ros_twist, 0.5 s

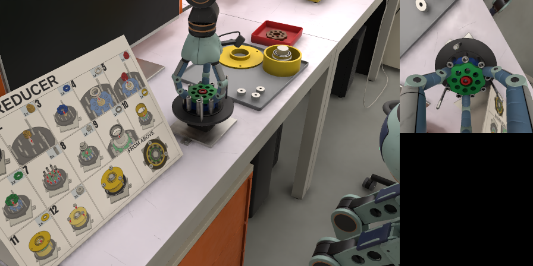R 457 180 110, 0 0 -100, -34 94 0, 66, tips 0 -40 147, 37 21 146, -36 20 146. Base. Camera -3 918 657, 42 -67 -61, -85 -53 0

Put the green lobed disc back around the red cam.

twist: {linear: {x: -0.001, y: 0.001, z: -0.015}, angular: {x: 0.00, y: 0.00, z: 0.02}}
gripper: {position: 0.052}
thumb: {thumb_x: 0.000, thumb_y: 0.000, thumb_z: 0.000}
index: {index_x: 0.000, index_y: 0.000, index_z: 0.000}
middle: {middle_x: 0.000, middle_y: 0.000, middle_z: 0.000}
cmd_vel: {linear: {x: 0.000, y: 0.000}, angular: {z: 0.000}}
